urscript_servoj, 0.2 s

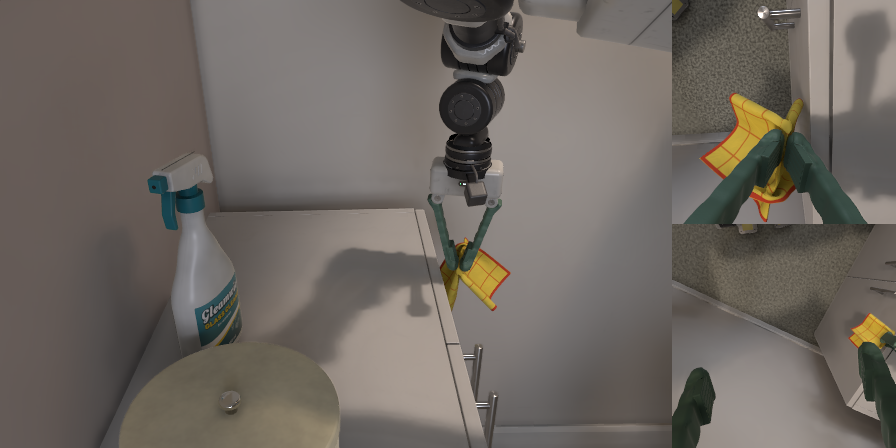R joints 163 -4 -91 93 -83 41 -171, 430 51 1172, 0 0 -100, 0 100 0, 124. L joints -48 143 58 101 -63 4 104, 563 305 827, 0 0 -100, 75 66 0, 2. Torso joints 395. Camera 40 877 1298, 74 -49 -47, -56 -82 -3
servoj([2.8375, -0.0662, -1.5857, 1.6201, -1.4559, 0.7099, -2.9896]) # right
rq_move(0) # right
servoj([-0.8335, 2.4994, 1.0052, 1.7560, -1.1036, 0.0697, 1.8100]) # left
rq_move(251) # left
set_torso([0.395])

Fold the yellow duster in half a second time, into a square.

servoj([2.8375, -0.0672, -1.5860, 1.6190, -1.4560, 0.7104, -2.9901]) # right
servoj([-0.8259, 2.4799, 0.9755, 1.6702, -1.0876, 0.1063, 1.7110]) # left
rq_move(244) # left
